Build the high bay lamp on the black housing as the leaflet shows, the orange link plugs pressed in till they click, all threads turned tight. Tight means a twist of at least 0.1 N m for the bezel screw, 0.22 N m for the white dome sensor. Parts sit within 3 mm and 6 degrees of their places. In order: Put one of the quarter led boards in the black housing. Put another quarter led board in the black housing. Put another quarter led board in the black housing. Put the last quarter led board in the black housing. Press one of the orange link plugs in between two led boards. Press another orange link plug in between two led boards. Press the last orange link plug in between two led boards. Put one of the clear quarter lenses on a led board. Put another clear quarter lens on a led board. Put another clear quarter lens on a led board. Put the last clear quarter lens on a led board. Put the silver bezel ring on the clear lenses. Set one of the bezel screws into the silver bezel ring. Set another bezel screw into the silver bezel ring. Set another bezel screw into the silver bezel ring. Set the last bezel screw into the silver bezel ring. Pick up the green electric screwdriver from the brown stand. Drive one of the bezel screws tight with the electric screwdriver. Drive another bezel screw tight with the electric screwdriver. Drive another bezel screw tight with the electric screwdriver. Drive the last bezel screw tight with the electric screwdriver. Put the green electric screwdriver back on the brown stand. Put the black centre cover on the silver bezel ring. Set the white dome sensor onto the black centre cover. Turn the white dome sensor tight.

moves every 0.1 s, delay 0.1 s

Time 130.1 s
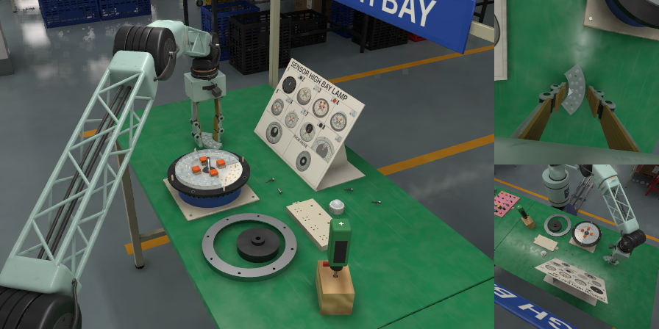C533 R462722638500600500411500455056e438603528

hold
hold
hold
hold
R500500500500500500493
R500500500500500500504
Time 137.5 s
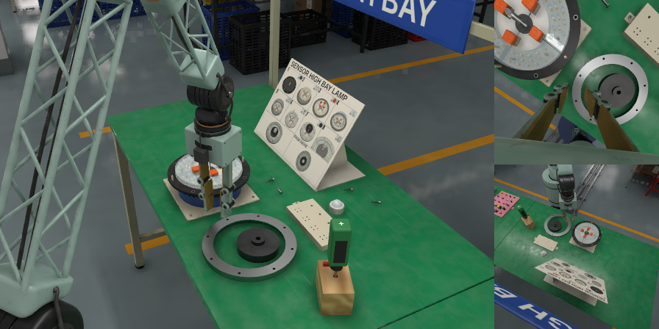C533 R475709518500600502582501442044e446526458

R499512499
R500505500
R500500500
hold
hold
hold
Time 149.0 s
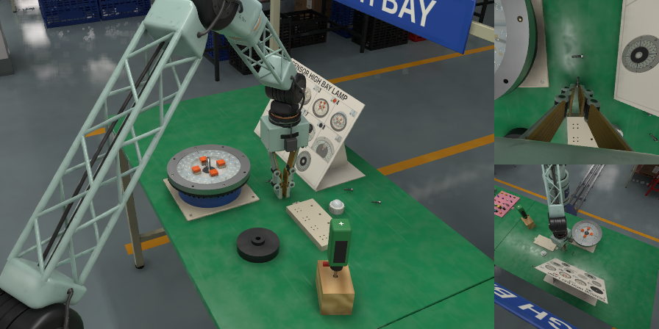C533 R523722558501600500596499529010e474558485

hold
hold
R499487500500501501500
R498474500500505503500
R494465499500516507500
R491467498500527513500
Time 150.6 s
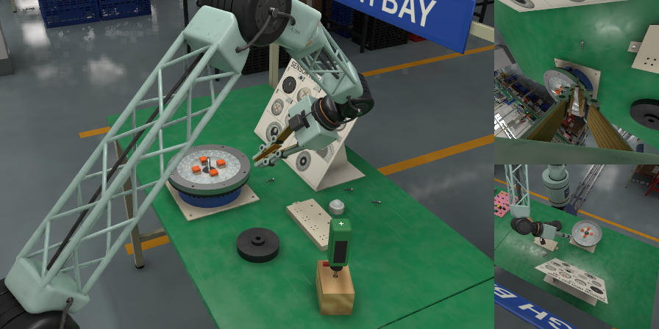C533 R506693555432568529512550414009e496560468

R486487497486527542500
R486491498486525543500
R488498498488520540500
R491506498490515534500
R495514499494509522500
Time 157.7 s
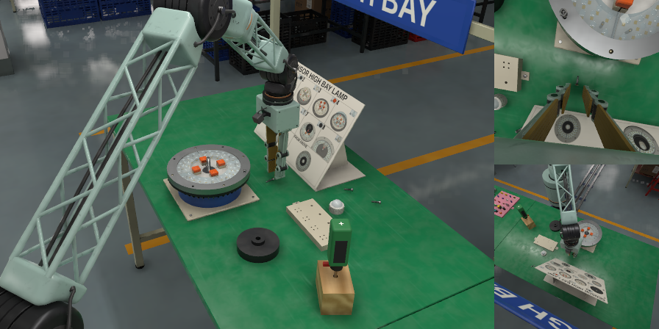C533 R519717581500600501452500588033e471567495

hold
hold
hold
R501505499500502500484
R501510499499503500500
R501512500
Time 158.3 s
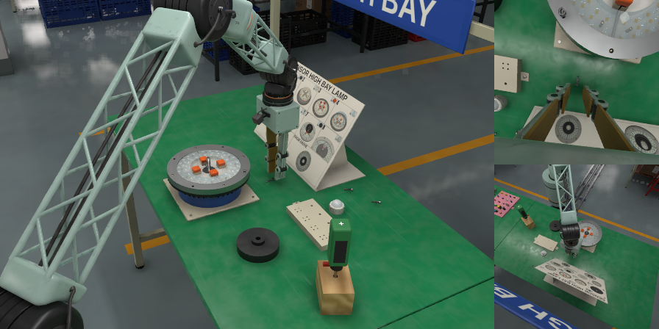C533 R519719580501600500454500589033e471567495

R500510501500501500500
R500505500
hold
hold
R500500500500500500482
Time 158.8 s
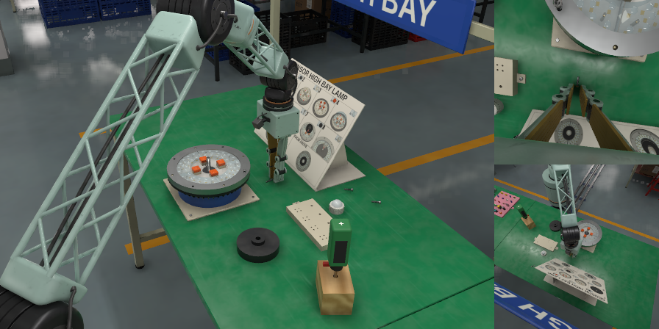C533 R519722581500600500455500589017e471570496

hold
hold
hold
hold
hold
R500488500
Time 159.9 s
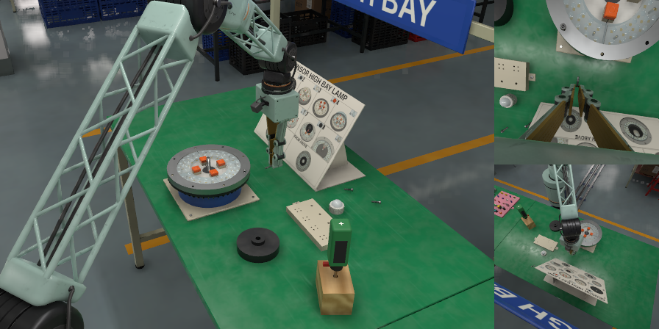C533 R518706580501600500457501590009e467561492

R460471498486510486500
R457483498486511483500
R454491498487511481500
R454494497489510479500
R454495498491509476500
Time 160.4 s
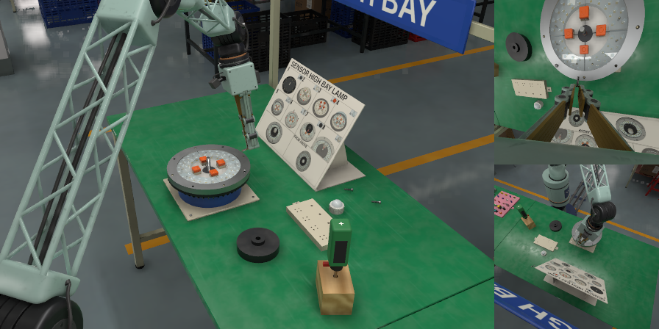C533 R497691579523595479477526594009e445557497

R454495498493509474500
R454495498496508472500
R455495498499506471500
R454495498501503470500
R454495498503502470500
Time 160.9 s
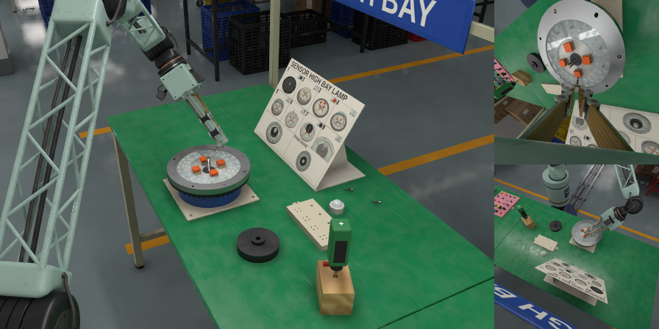C533 R473688578558574466507537593009e416562507

R454495498506500469500
R455494498508497469500
R454495499510494469500
R455498499512492471500
R462507499512491476500
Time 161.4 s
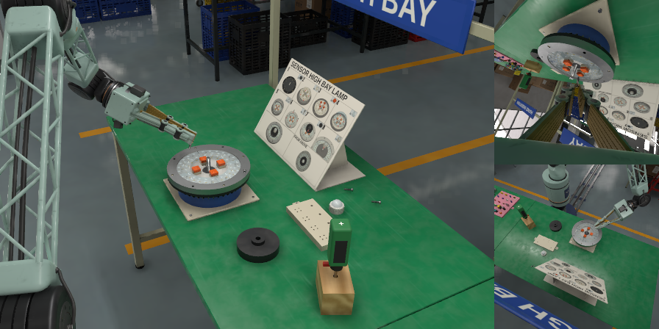C533 R449685577590537477519516597009e386571513

R470516499510492481500
R483523500505495489500
R493522500502498495500
R499514500
hold
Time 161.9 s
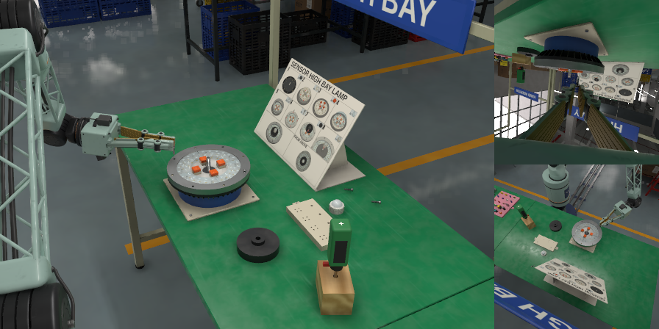C533 R436692577599511492509497600009e369586519

R500501500
hold
hold
hold
R500501500
R500504499
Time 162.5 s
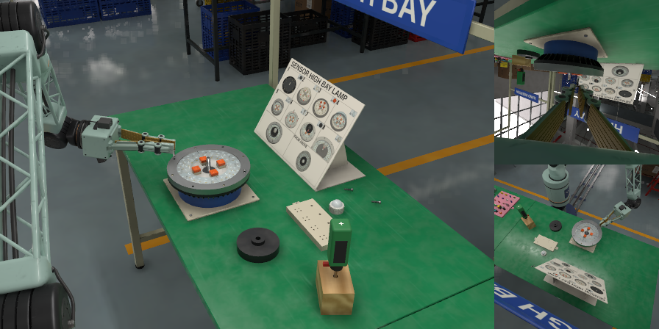C533 R436694577599512492509497600009e369586519

R500505499
R500506500
R500506500
R500506500
R500506500500500501500
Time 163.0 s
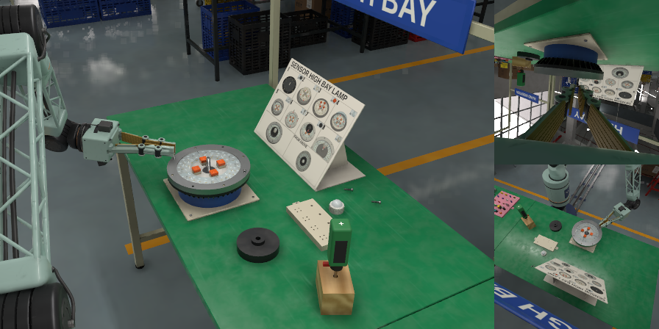C533 R436697576599512492509497600009e369588520

R500506500
R500505500
R500505500
R500504500
hold
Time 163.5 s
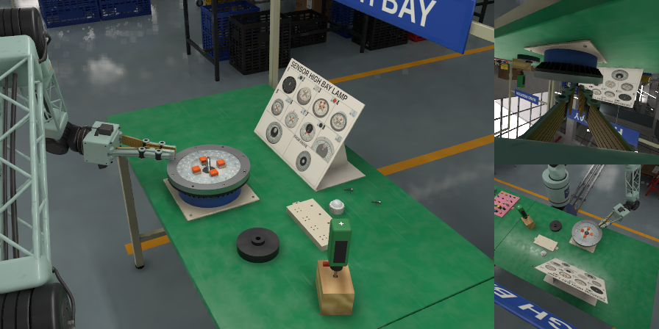C533 R436700576599513492509497600009e369590521

R500501500
hold
hold
R500500500500500500510
R500500500500500500508
hold
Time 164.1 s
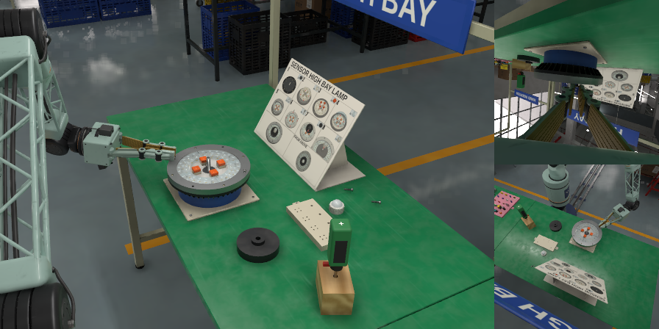C533 R436700576599513492509497600011e369590521

hold
R500493500
R501480500
R507471499499502502516
R518471496497505505500
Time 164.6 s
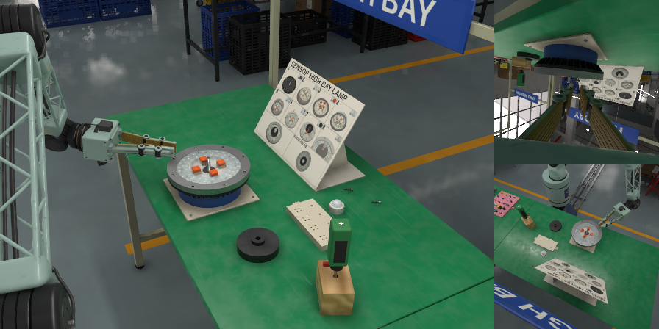C533 R436695576599513492509497600017e369588520

R534480494496509508500
R549494490494512512500
R559505489494514516500
R563508488495514518500
R562507488496512518500
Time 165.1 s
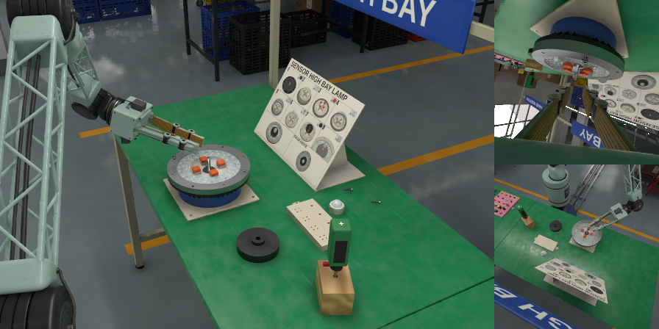C533 R459689572590531471528510596033e388576517

R562508488498511518500
R562508488500510519500
R562508488501509519500
R561507489502508518500
R562508489504507518500
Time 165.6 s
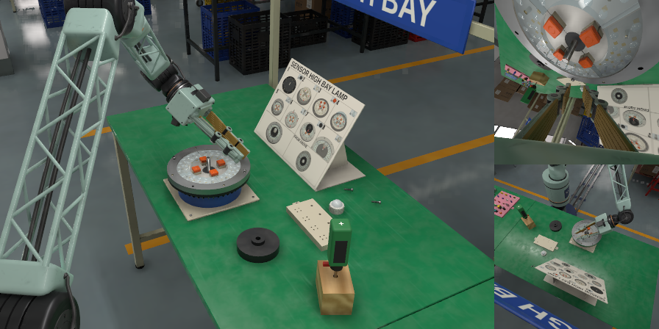C533 R493694565567558453541525588033e421572514

R562507488506506517500
R562507488507505516500
R562508489508504516500
R562508489509503515500
R562507489510502513500
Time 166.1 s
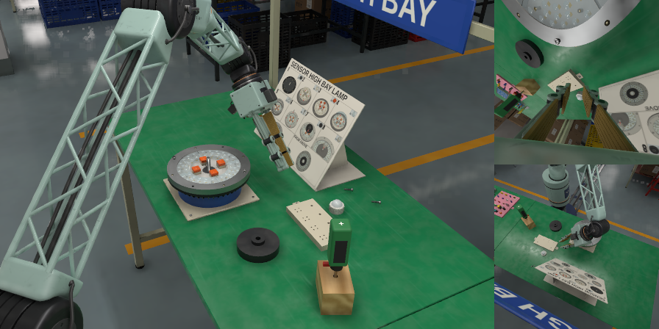C533 R526698559539579453542530586033e452570505

R562508489511501512500
R563508489512501511500
R563508489512500510500
R562509489513500508500
R562508489514499506500
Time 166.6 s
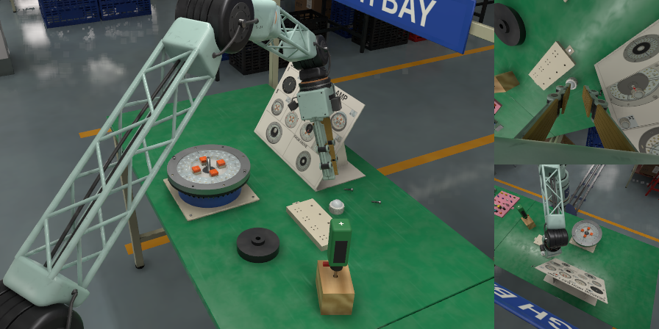C533 R559702553518593469539522589033e481572493

R562507489514499505500
R562508489514498504500
R556514490513498503500
R546522492511498501500
R530529496508499499500
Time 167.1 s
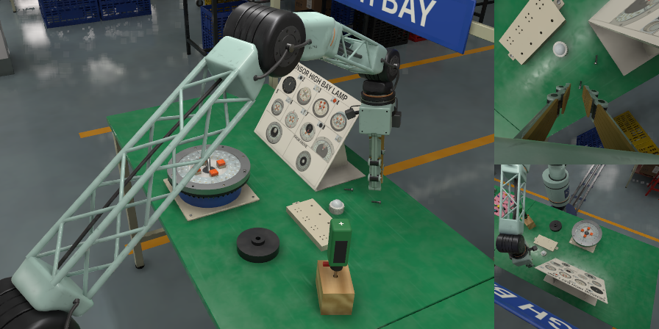C533 R591707547508599491536506593033e504579479

R514528498
R503519500502500498500
R498511501
hold
hold
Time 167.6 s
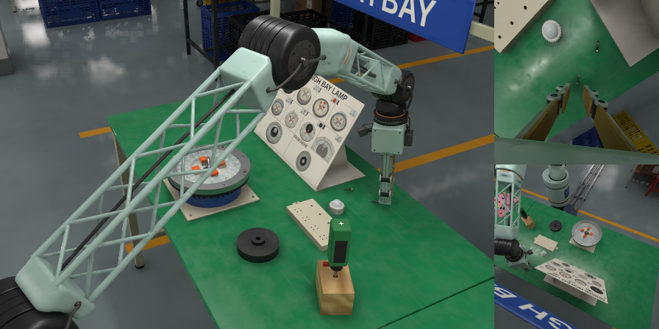C533 R597717546509600496536500593033e511584476

hold
R500501500
hold
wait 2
R499505500500500500484
R498510501500501500500
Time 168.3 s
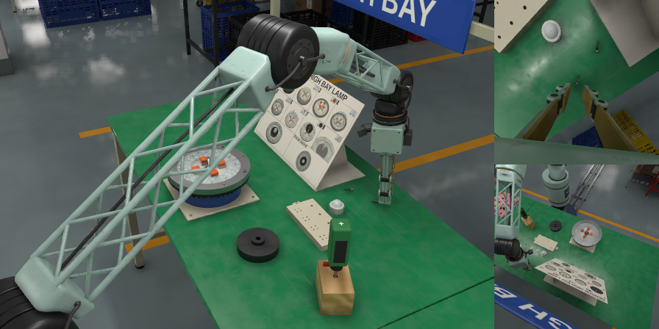C533 R597717546510599497536500593033e510583476

R499513501
R500510501
R500505500
hold
hold
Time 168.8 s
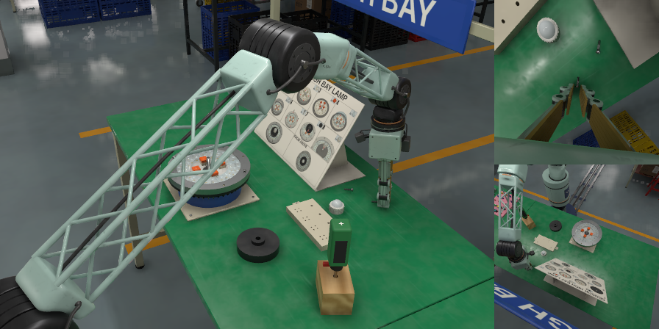C533 R597722546509599496536500593017e511586478

R500500500500500500482
hold
hold
hold
hold
hold
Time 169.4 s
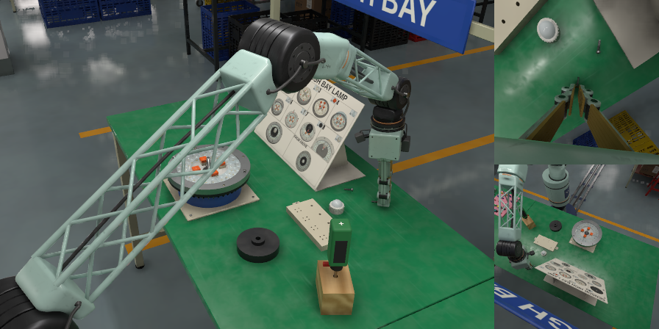C533 R597722546509599496536500593009e511586478

hold
hold
R500487500
R498473500
R490457499497501499500
R479453498493503498500
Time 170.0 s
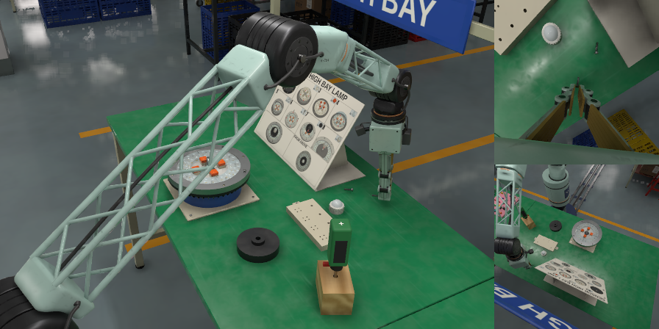C533 R596714546510599497537500593009e510583476

R463457497488504495500
R450469496483505493500
R441483496480505490500
R439490495480504487500
R438493495481503485500
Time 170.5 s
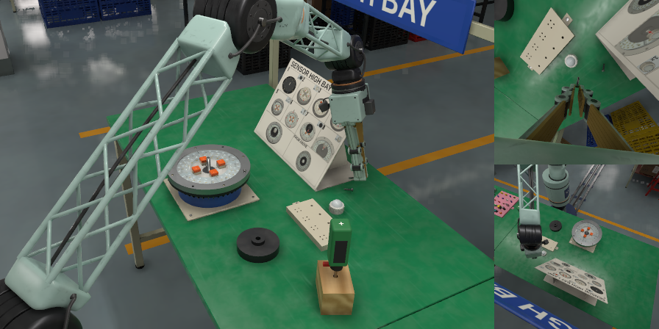C533 R573697545522594474544514589009e491568482

R437493495482502483500
R437494495483500481500
R437493496484498480500
R437493496486495479500
R437493496488493477500
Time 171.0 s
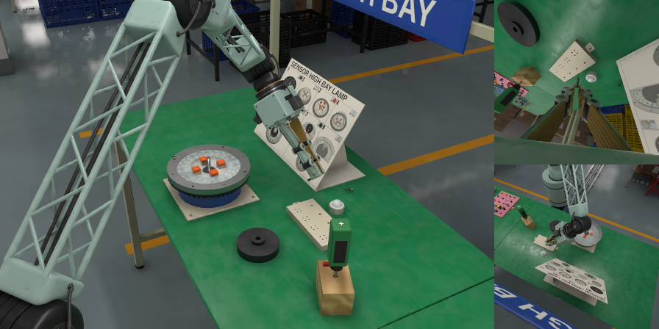C533 R540693542551571452549521584009e461562495

R437493495490490476500
R437494496491488477500
R437493496494485477500
R438493497496483478500
R438493496498480480500
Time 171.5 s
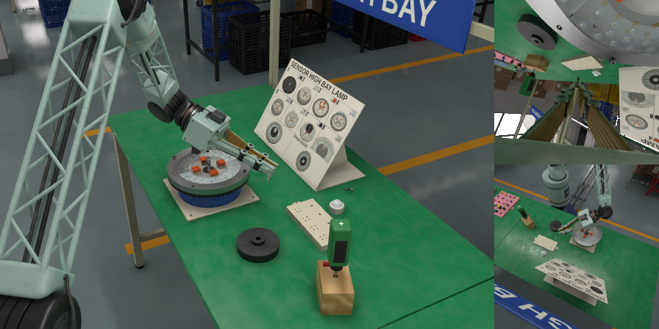C533 R507689540586535463534513593009e428561505

R438494497499477482500
R438494496501475485500
R438494497503474487500
R438494496504473491500
R441496497505473494500
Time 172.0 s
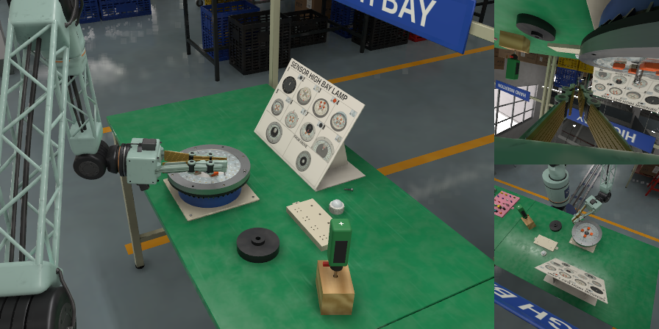C533 R473686539599508511489505599009e395563508

R452506497505478497500
R464517499504484499500
R480523500502492500500
R492522500501497500500
R500515500
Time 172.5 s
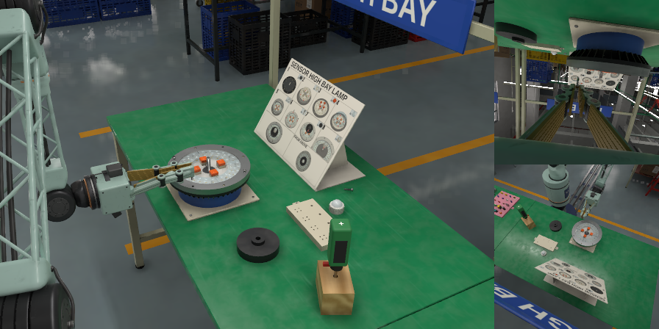C533 R453692538591502542458499591009e375571511

hold
hold
R500500500
hold
hold
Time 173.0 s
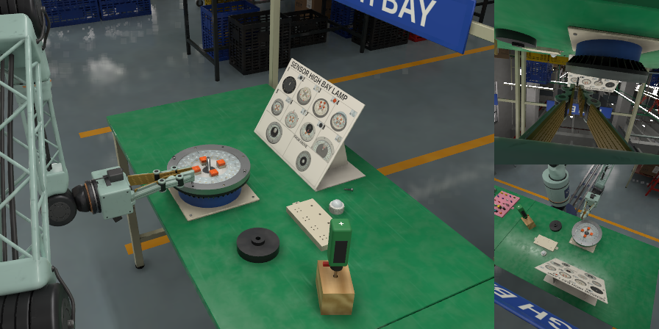C533 R453694538591502542458499591009e374574513

R500502500
R500504500501500501500
R500505500
R500506499
R500506500
R500506500
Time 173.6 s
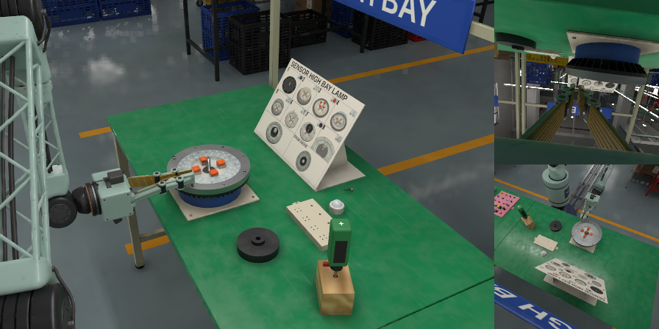C533 R453696537591503542458498591009e373576514

R500506500
R500506500
R500506500
R500505500
R500504500
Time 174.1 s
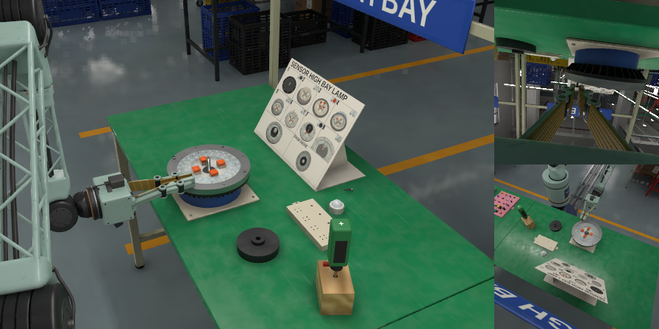C533 R453700538591503542458498591009e373580516

hold
hold
hold
R500500500500500500510
R500500500500500500508
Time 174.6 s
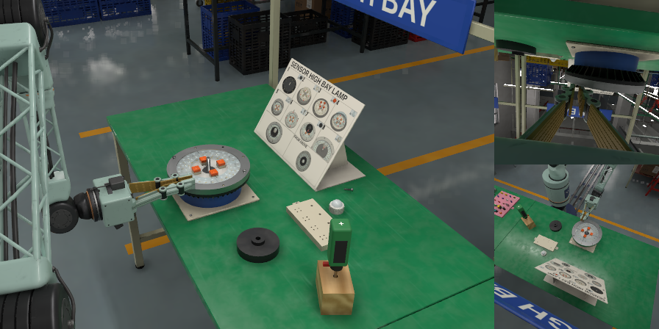C533 R453701538591503542458498591009e373581517

hold
hold
hold
hold
R501493500
R501480500501500500500
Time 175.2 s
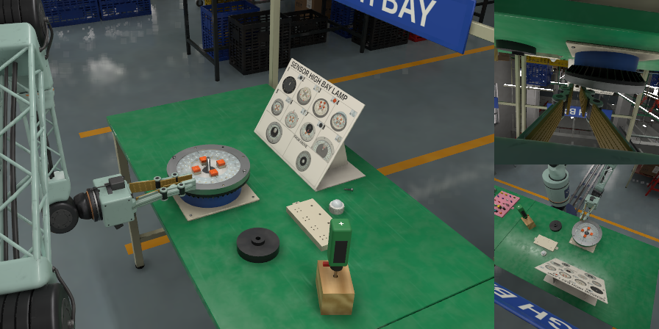C533 R453700538591503542458498591017e373581517

R507471500505504502500
R516470501510511505500
R529478503518520508518
R540491504527528511500
R546503505533532512500
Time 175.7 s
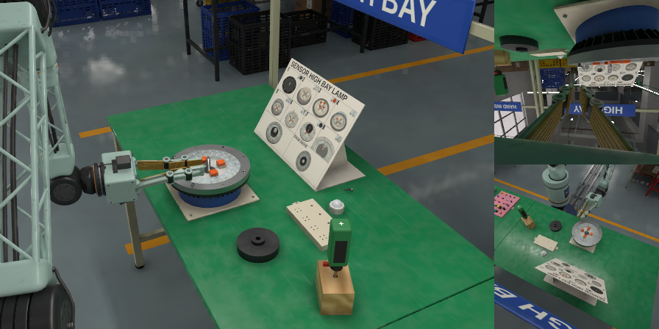C533 R462688538597505523479476595024e380567509

R548508504536534512500
R548509505538535512500
R548510505538536512500
R548510505538535511500
R548509505538535509500
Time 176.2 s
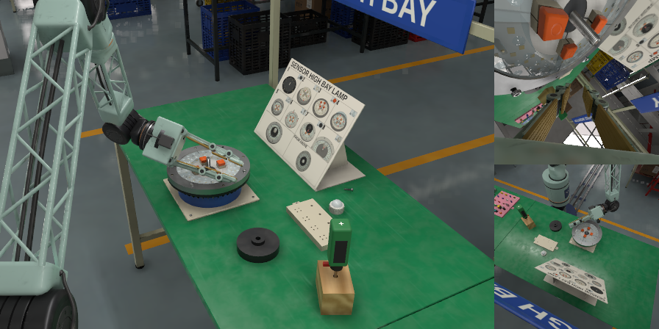C533 R488692541589530466544425549035e407565510

R547508504536535508500
R546509505534535508500
R546509505533535507500
R546509505532535506500
R546509504530536505500
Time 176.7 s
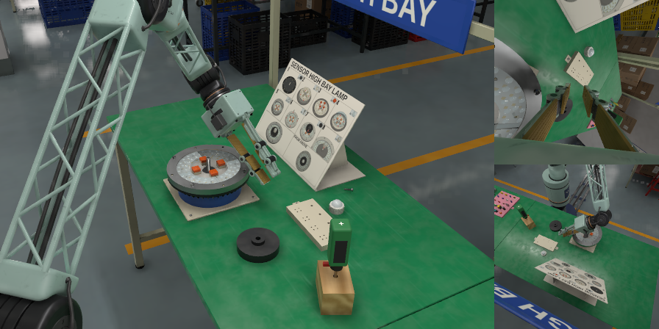C533 R512697544550569448556428459035e440562503

R547510504529537505500
R548510505528538506500
R548509504527538506500
R548510505525539506500
R548511505523539507500
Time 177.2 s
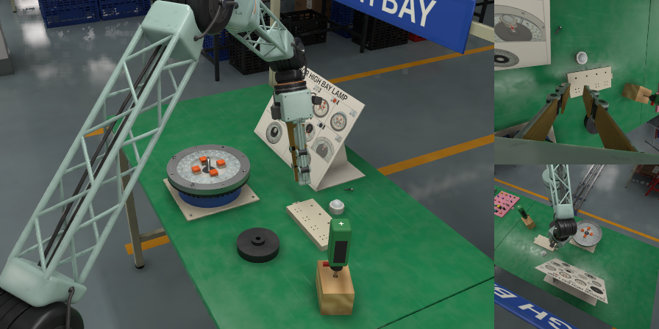C533 R537701547510594467509466406035e471562490

R548511505522539507500
R547510504521539507500
R547510505520539508500
R546512507518537509500
R541515512516533509500
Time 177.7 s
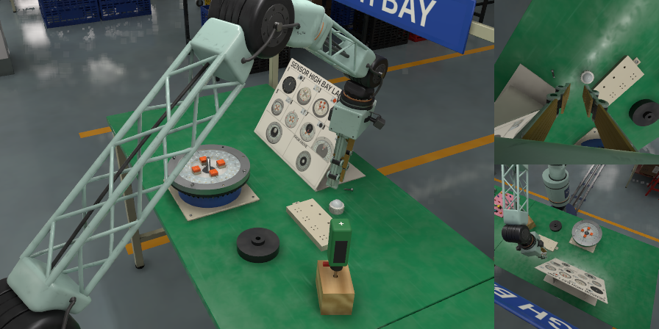C533 R563706551486599505442496418035e498568475

R531521522512523506500
R520526528507514503500
R509524526
R503516518
R499509509
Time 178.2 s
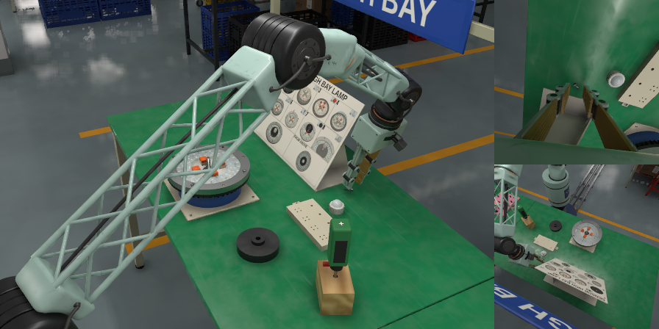C533 R577715562481596523420499440035e512582473

R498505502501500499500
hold
R499501500
hold
hold
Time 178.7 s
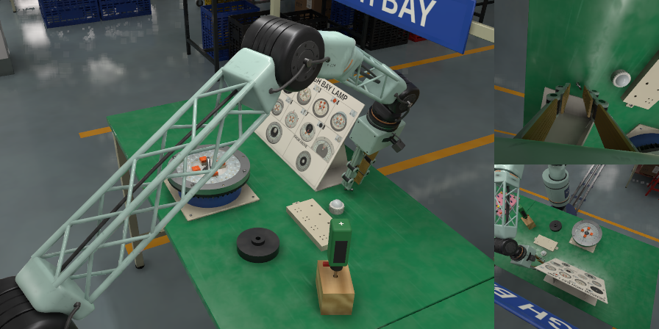C533 R577717564482596523420500440035e512584474

hold
R499505500500499500500
R499510500500498500500
R499512500
R500510500
R500505500
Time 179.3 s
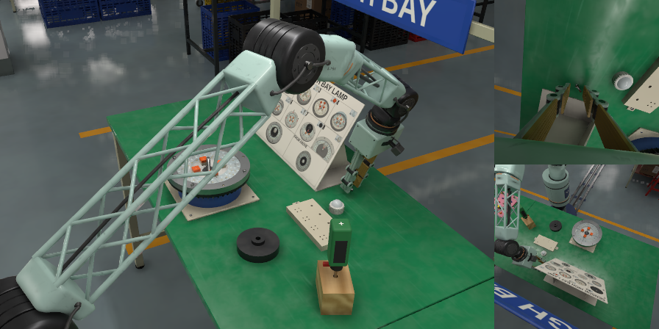C533 R576721564482596523421500438035e513585475

hold
R500502500500500500490
R500502500500500500490
R500502500500500500490
R500501500500500500474
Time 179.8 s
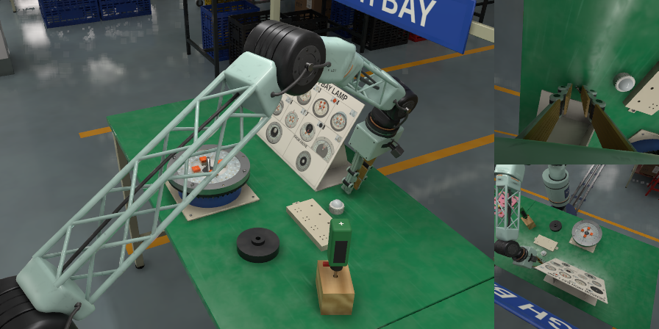C533 R576722564482596523421500438025e513586475

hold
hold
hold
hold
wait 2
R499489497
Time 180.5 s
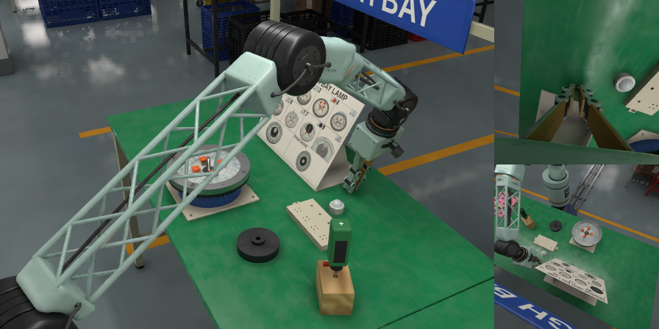C533 R576722564482596523421500438009e513586475

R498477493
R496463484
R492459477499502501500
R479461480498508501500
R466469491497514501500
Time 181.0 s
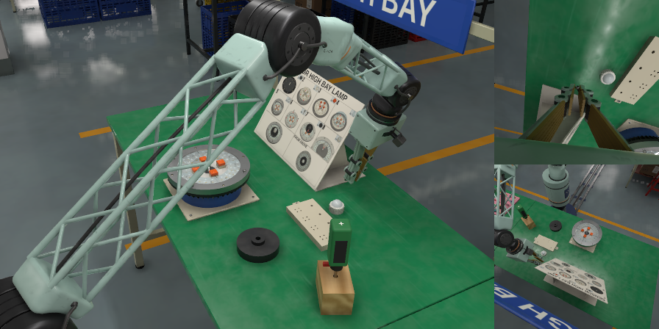C533 R574706557483595525419501441011e509574469

R451482504496520500500
R442491513496525500500
R438498519497527499500
R441502520499527500500
R449509517501523501500
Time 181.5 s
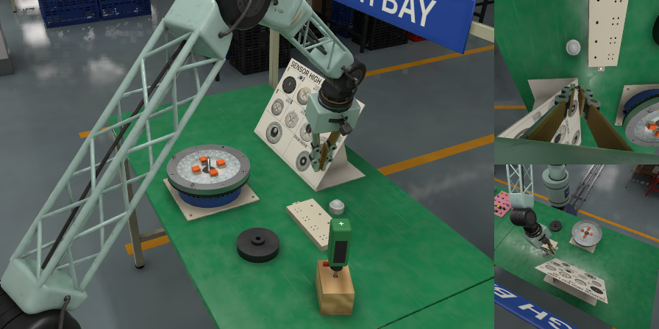C533 R546700561495596526402500480009e488552467

R460516513502518501500
R473519509502511501500
R483519506501507501500
R490520504501504501500
R493521503501503501500
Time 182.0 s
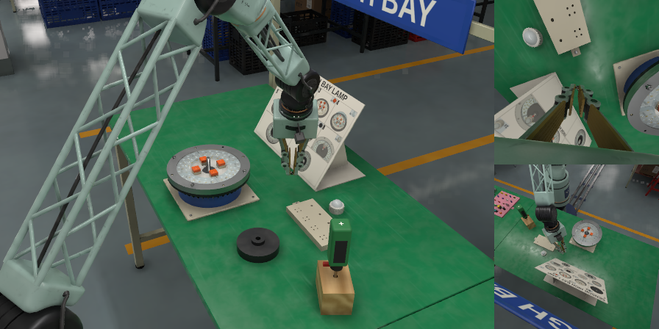C533 R529708567502596529400501506009e475548472

R495521502501502501500
R497522501
R498521500500501500500
R499517500
R500510500
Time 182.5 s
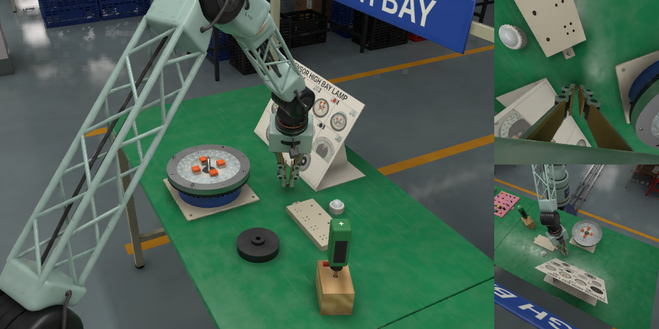C533 R527720568502596529400500509009e477553477

hold
hold
R500501500
hold
hold
